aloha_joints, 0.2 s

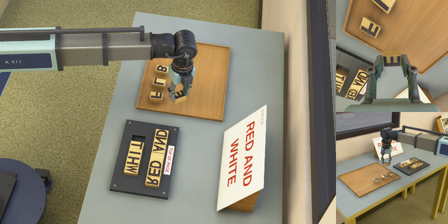R joints -15 90 112 110 1 -90 -111, 710 174 80, 0 1 -100, 81 59 0, 41. Torso joints 640. Camera 770 -988 1439, -5 62 -78, 99 15 6
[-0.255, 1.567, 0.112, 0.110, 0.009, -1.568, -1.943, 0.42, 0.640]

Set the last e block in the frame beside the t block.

[-0.189, 1.567, 0.089, 0.087, -0.003, -1.571, -1.825, 0.27, 0.640]
